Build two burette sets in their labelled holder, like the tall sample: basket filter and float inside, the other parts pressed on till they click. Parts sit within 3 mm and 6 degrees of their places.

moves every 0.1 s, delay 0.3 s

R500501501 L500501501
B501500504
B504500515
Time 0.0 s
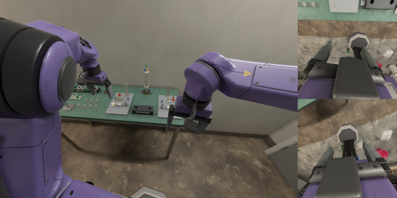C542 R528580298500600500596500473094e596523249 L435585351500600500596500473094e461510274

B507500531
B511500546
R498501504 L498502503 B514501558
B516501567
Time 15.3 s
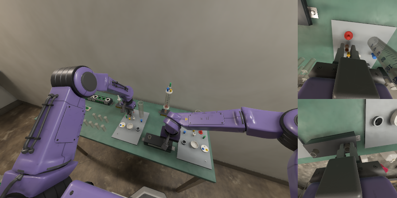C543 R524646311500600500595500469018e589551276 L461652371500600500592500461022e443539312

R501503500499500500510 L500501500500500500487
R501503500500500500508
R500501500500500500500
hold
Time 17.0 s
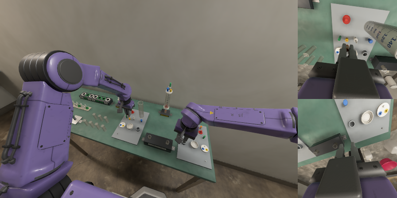C542 R545628308499600500585501447023e607543257 L461639356500600501592500461011e440523300

R560499534500516499500 L527494451
R554499545500515499500 L537494458
R547499553500515499500 L545495467
R540503558500516499500 L551496475
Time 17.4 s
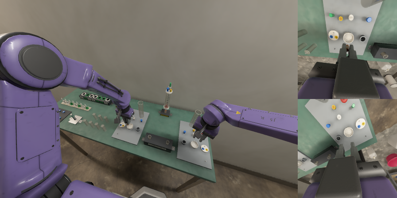C542 R565627311499600500575501434023e614545248 L463637340500600501592500461011e441516292

R536511559500516499500 L554497480
R531525553500516499500 L555498484
R524541541500515500500 L552500486
R516551527501512500500 L544503489
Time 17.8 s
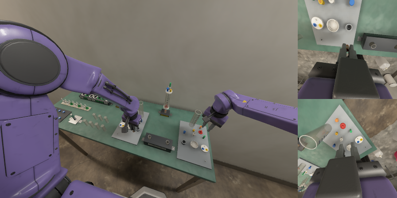C542 R582626329500600500560500420023e611548255 L478634327500600501592501461011e452512283

R508552514 L533508492
R503541506501503499500 L520510495
R500525501 L510508497
hold
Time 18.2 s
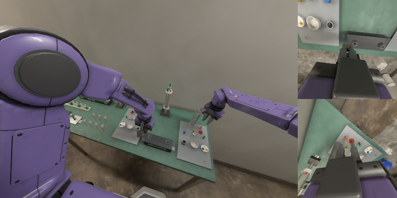C543 R590639341499600499547499412023e606557265 L494634322500600501592501461011e461514281

hold
hold
R500501500
hold
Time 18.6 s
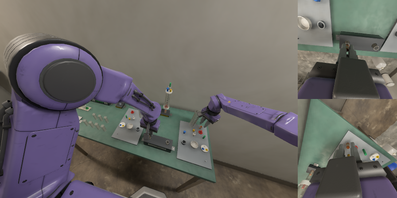C543 R591647342500600499545500411023e606560266 L498636321500600500592500461011e464515282

R500503500
R499506500 L499503501
R498508499 L499506501
R498510499 L500509501
R499510499 L500511500
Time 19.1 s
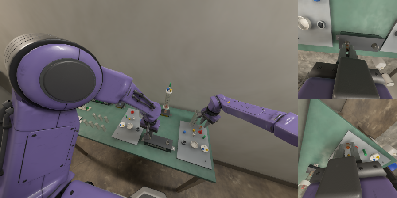C543 R591647342500600500545500411023e606560266 L498636321500600500592500461011e463515282

R500510500 L500514500
R500508500 L500513500
hold
hold
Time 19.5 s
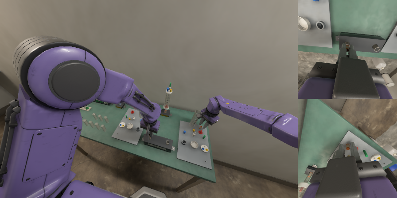C543 R590650342500600500545500411023e606562267 L498639321500600500592500461011e465517284

hold
hold
hold
R500501500500500500487 L500501500500500500508
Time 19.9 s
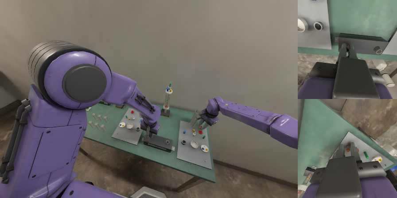C543 R590652342500600500545500411023e606562267 L498642321500600500592500461011e466518285

hold
hold
hold
hold
hold
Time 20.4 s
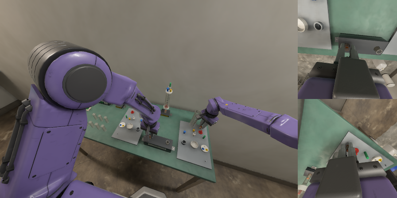C543 R590652342500600500545500411011e606562267 L498642321500600500592500461019e466518285

R500500500 L498500500500501500500
R500493500 L493495504500505500500
R500483500 L487490508500510500500
R500466500 L480490513500514500500
